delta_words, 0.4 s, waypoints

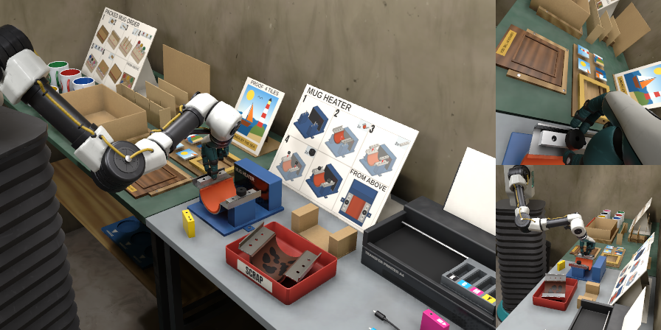R -101 844 1517, 1 100 -1, -28 1 96, 31, tips 15 24 124, 24 70 125, 6 70 125, -10 40 66, -21 39 60. Base. Camera 952, 0 48 88, 100 0 0

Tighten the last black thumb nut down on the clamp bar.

R right 1 up 1 away 2 ccw 45 tipleft 1 close 10t500505499i500497499m500497499r499500500l500500499 B500500500
